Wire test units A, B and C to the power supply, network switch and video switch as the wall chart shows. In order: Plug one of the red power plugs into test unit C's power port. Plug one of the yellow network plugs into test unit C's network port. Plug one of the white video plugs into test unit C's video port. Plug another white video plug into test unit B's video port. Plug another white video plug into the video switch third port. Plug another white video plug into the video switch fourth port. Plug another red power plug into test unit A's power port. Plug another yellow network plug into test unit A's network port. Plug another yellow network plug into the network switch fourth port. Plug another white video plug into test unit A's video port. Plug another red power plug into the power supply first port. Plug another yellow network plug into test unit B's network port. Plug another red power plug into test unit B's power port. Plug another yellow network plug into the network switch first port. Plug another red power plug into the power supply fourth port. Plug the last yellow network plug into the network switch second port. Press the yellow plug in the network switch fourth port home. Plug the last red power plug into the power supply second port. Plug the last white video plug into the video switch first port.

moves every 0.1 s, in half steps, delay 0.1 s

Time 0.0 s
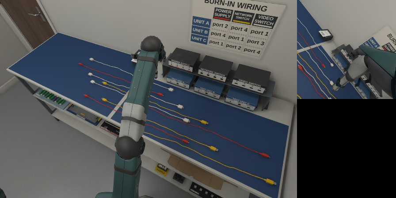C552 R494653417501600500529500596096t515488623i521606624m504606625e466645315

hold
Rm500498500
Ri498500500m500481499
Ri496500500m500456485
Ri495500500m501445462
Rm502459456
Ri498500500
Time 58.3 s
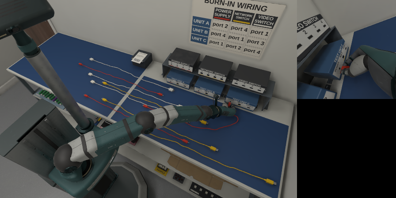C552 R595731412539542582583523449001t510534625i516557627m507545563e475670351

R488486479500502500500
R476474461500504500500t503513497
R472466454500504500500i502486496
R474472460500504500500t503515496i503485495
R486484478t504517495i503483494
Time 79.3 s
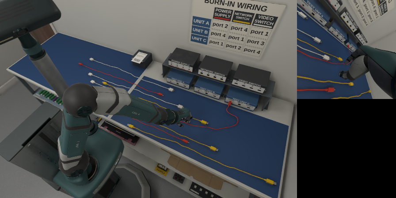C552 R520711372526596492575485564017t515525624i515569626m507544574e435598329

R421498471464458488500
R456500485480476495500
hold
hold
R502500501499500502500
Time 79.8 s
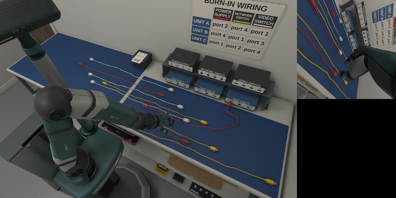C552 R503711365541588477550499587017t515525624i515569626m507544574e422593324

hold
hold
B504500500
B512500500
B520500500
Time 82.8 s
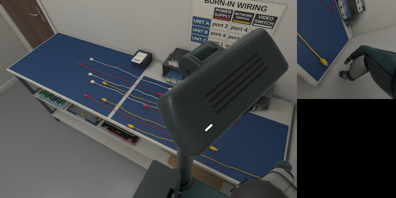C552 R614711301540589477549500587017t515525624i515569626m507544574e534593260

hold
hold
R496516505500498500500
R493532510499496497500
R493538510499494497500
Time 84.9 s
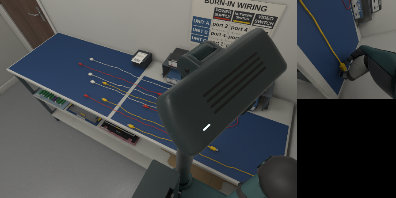C552 R612735305543588479545499589017t514525624i515569625m507544574e555604274

Rt501505500i500495500
hold
Ri501494500
Rt501505500i501492499
Rt501505500i501492499
Ri501491499
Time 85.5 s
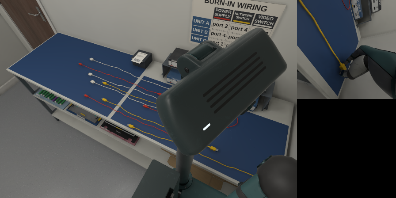C552 R612735305543588479545499589012t514529625i515567626m507544574e555604274

Rt501506500
Rt501506500i501492500
Rt501506500
Rt500506499i501491499
Rt501504498i502491497
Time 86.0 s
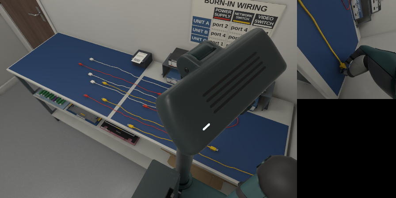C552 R612735306543588479545499589004t515534625i515562627m507544574e555604274

Rt501510496i502485495m500500498
Rt502515494i503480492m500500497
Rt502516495i504479493m500500497
Rt502514495m500500497
Rm500500497
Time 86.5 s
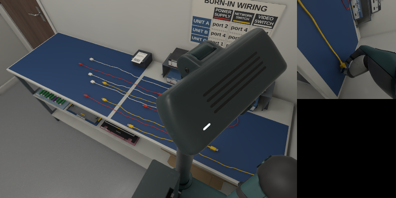C552 R612735306543588480545499589002t515536624i515561627m507544571e555604274

R498502495m500500497
R497482497m500500497
R497462497
R498468499t501513496i501483493m500500497
R500488500t501509498i500488496m500500497
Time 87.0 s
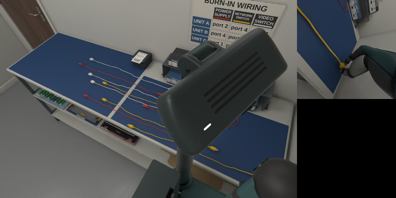C552 R612730305543588479545499589002t515535624i517560627m507544567e551602271

Rt501507499i500490497m500500497
Rt502509498i501491497m500501498
hold
R500488500
R500460500
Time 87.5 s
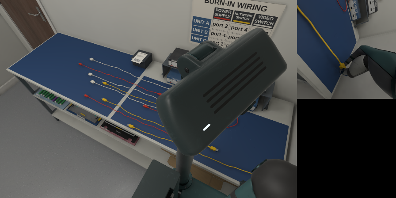C552 R612729305542588479545500589005t515533625i516559626m507545563e550601271

R500442515494490499500
R499446550478468499500
R501466584464448497500
R499486603458436496500t501512497i502490497
R496498610458432496500t501513496i502489496
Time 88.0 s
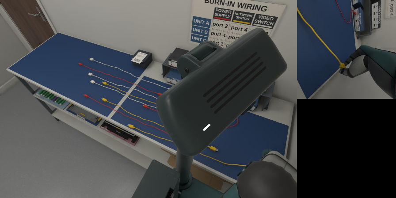C552 R613718318551583476518517597005t515533625i516559626m507545563e542597269

R495502612460432495500t501515495i502487495
R495502612463432494500t501516495i502485495
R496502610465432495500t502517494i503483494
R496508606467434496500t502517494i503482494
R496526597471440496500
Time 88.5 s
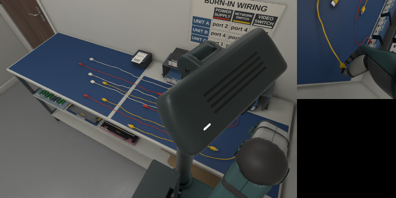C552 R614718348568572486461552576003t515534625i516560626m507545563e547604284

R499546579477452496500
R509562552489476500500
R520562533
R526544529
R523524526
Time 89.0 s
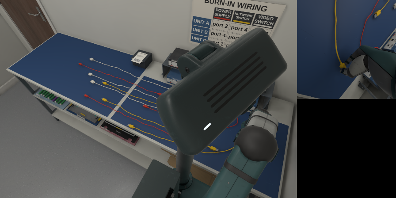C552 R617731364571570495443562554003t516535624i515560626m507545563e554619299

R511508514t501512496i503486495m500500499
R503500503t500511497i502487496
Rt500508498i501490497
hold
Rm500500501
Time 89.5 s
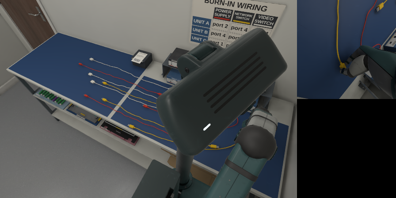C552 R619733367571570495443562555004t515534625i515560626m507545562e557623302

hold
Ri501492498
Rt500504499i500496499
R500500500500500500500t500499500i500501500m500500499
Rt500497500i500502500
Rt500495500i500504500
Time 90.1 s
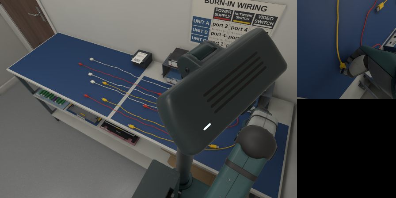C552 R619733367571570495443562555006t515533625i515561627m507545563e557623302

Rt500489500i500511499m500500502
Rt500491500i500512499m500499506
Rt500495500i499511499m500499504
Ri499510499m499498508
R497502501t500501500i499509500m499499507
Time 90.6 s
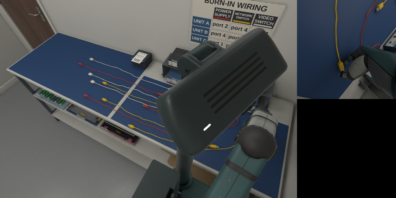C552 R619733367572570495443562555018t515523625i516568624m507544567e557623302

hold
R497484503
R494458504i499508502
R496444500510520502500i500500501
R500448491524552509500i500495501
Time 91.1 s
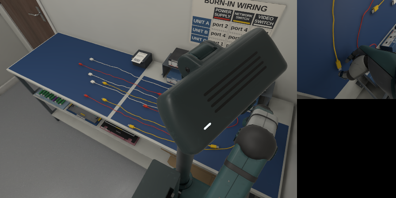C552 R618727368571570495444561557021t515524625i515577625m506543574e555621301

R507462485534570513500i500494500
R507478484539576516500i500495500
R507484484543576517500
R506484483544576520500
R506484481546574521500
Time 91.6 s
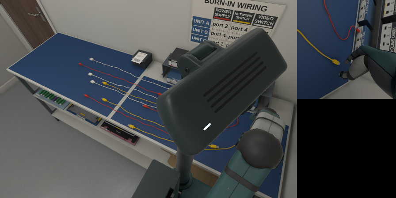C552 R619720363550584480492528596018t515524625i515570625m506543574e553613294

R505486478547572522500
R504486476550572525500
R506486476552570526500
R507488475555566525500
R506490472555564525500
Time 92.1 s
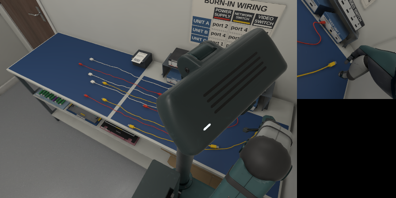C552 R620716358520598500555489583018t515524625i515570625m506543574e551608287

R504490471557562528500
R502492470559560529500
R502494470562556528500
R502494470566554530500
R501496470567552531500
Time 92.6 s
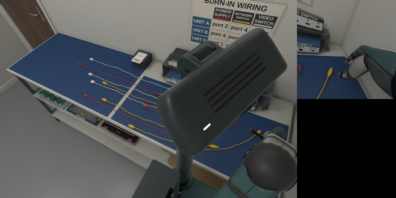C552 R620713352507588548593477528018t515524625i515570625m506543574e551605281

R501498470567548531500
R501500474560538527500
R499500482549528522500
R499500488531518514500
hold
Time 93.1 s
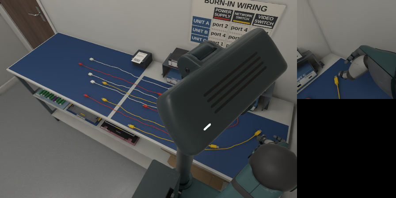C552 R620711347514552584599500484018t515524625i515570625m506543574e554607282

R501500498502502501500
hold
Rt500499500i500501500
R500498504482492501500
R499494508460482501500
R498490510448476503500
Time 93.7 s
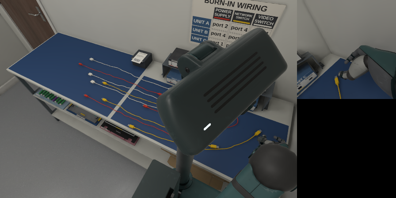C552 R620711347512556582599500485019t515523625i515571625m506543574e554607281

R498490510450474504500i500499500
R499494506465480504500
hold
R500498500
hold
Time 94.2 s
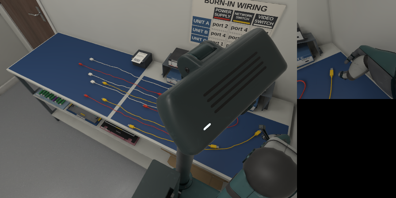C552 R619711348498581559600500503019t515523625i515571625m506543574e549602278

hold
B497500501
B490500500
B480500500
B471500500
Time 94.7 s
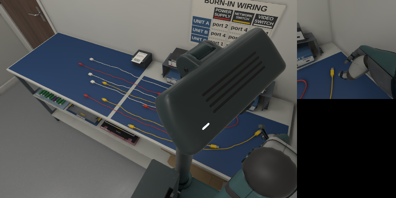C552 R617711350498580559600501503019t515523625i515571625m506543574e545602280

B462500499
B454500499
B448500499
B442500499
B438500499
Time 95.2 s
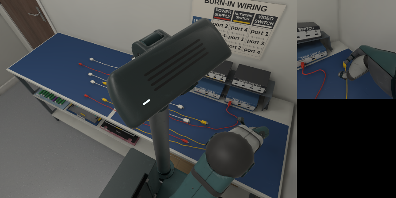C552 R598711360498581559600500503019t515523625i515571625m506543574e528602289

B435500499
B433500499
B431500499
B432500499
B435500499
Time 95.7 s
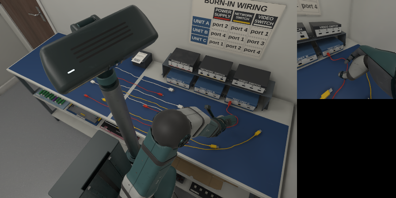C552 R568711378498581559600500503019t515523625i515571626m506543574e497602307

B439500499
B444500499
B449500499
B456500500
B464500500
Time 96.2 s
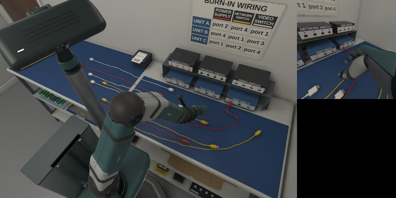C552 R537711395498581559600500502019t515523625i515571626m506543574e465602326

B473500500
B482500499
B491500500
hold
hold
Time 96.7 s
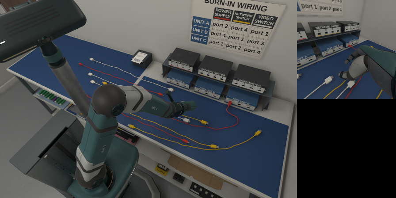C552 R528711401499581559600500502019t515523625i515571626m506543574e457602330

hold
hold
R533502486502506501500
R568506472503514499500
R597508461504520500500
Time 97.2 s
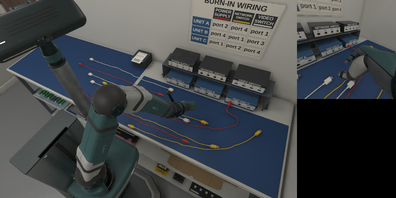C552 R531711400500580560600500500019t515523625i515571625m506543574e458603330

R616510454506524501500
R625510447505524498500
R627510439505524498500
R624510431505524498500
R622510426506524496500
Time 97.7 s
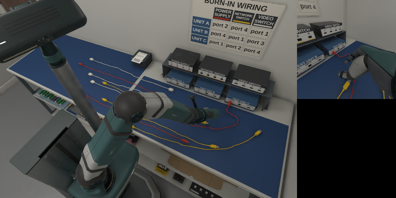C552 R562713388512578562598501480019t515523625i515571626m506543574e473611329

R617510421506524496500
R613510415506522496500
R610508412503522497500
R608510408505522498500
R605520409506520496500
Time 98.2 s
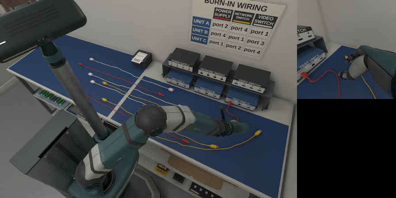C552 R593716368526574562592501460019t515523625i515571626m506543574e487623323

R595532418504518495500
R561550444502512496500
R526560472
R507540490501502498500
hold
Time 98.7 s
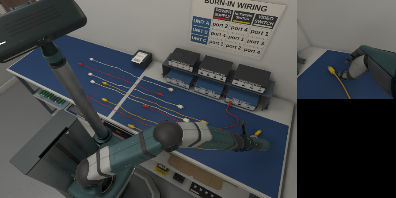C552 R613727352535572560586501449019t515523625i515571626m506543574e499639318

hold
hold
hold
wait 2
R499498497
hold
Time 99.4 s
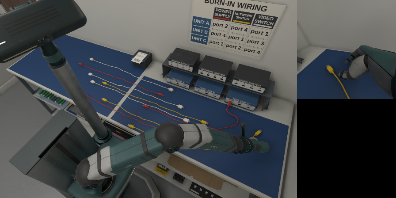C552 R613728351536571560586500448019t515523625i515571626m506543574e499640318

hold
hold
R515496529500496500500
R533492557500492500500
R540498567500492500500
R534504560500494500500
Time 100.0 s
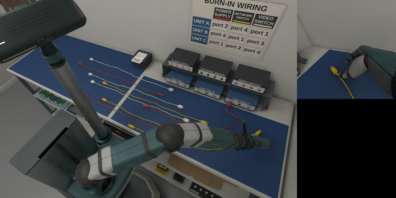C552 R617727357534572561587500451019t515523625i515571626m506543574e501644321

R519518535500496500500
R502532510
R495536496
R494532495
R497522497
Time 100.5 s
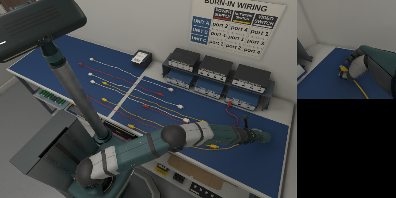C552 R621734365532572562588501453019t515523625i515571626m506543574e503655324

hold
hold
Rt499507500i500495500
hold
Ri500494500
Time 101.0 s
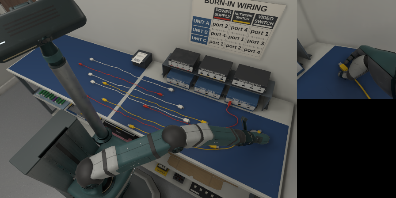C552 R621736365532572562588501453017t516524625i515569626m506543574e504656324

Rt499507499i500494500
Rt499507499i500494500
Rt499507499i500493499
R498502499t499500500i500492500
Rt500503499i501494498
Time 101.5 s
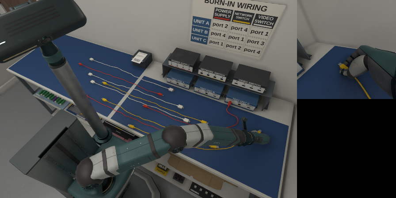C552 R621735365532572562588500453007t516531625i515563626m506543574e504656324

Rm500500498
Rt500507499i501494498m500500497
R502502501503502497500
R510504502524512487500m500500497
R515508500542520475500
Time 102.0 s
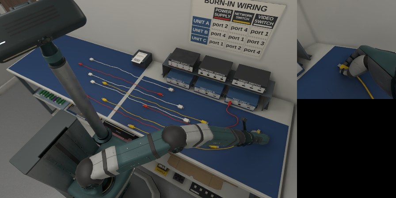C552 R621736365535569564588500452005t516532625i516560626m506543571e504656324

R516510499540518474500
R512508499529510480500
R507504499516506490500
R503502499
hold
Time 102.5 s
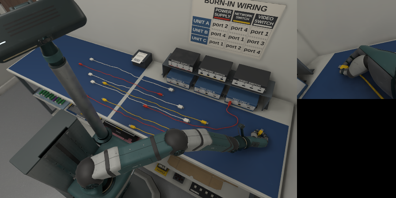C552 R624736366552543574582501442005t516532625i516560626m506544569e505663324

hold
Rt500509497i501493498m500500499
Rt500512496i501491497m500500497
Rt500511497i501492498
R500496500m500500497
R499470502m500500497
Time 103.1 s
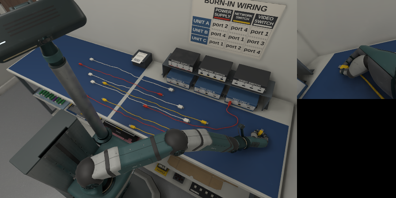C552 R625736366552543574582501442004t516533625i516559626m506544567e505663324

R495438506497498501500i501491497
R480412524492494507500t501510497i501489496m500501498
R467404540487490514500m500501498
R464416541487490514500t502512496i502488496
R471436535490490513500t502514496i502487496
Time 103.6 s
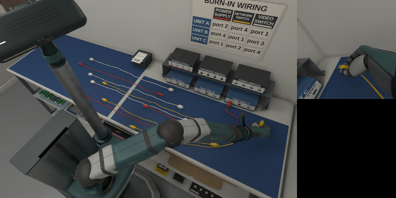C552 R619715372544552573585503447004t515534624i516560626m506545563e499643326

R484466521t502515495i503485495
R494488508t501513496i502487496
Rt501508497i501491497
R499500502t501508498
hold
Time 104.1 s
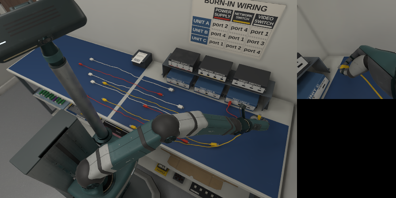C552 R616711374541555573586504449004t515534624i515560626m506545563e497639326

hold
hold
R499500502
hold
R500500500
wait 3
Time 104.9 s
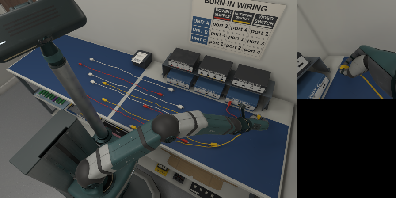C552 R616711375541555573586504449004t515533625i516560626m506545563e497639326

R500500500
R493508510500498500500
R479526532502496501500
R464544556504492502500
R453558575504490502500
R450562585505488502500
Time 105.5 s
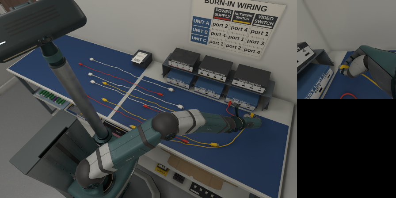C552 R611718384537554575588506453004t515533625i516560626m506545563e497641329

R458560582505490502500
R477548571504492502500t502510497
R499530555502494501500
R509516537
R508506517501498498500
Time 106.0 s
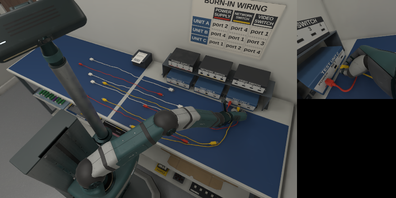C552 R604731403530553579591508460004t516534624i515560626m506545563e497651339

hold
R498498499500500500500
hold
R502498501
R504500502498498495500
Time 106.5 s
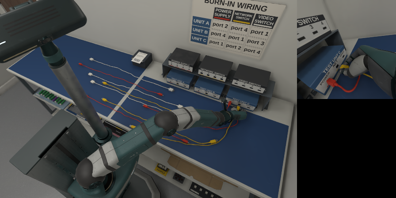C552 R605731404530552580591508460004t516534624i515560626m506545563e497654339

R505500502498496490500
R505500504
hold
R501500503
R502500505
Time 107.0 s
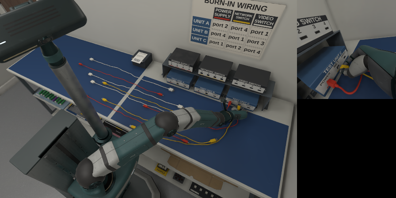C552 R606731405531552580592504462004t516534624i515560626m506545563e497656340

R504500506498498499500
R503498503
R501500503500500500500
R502500501t502511497i502489497
Rt502513496i502487496
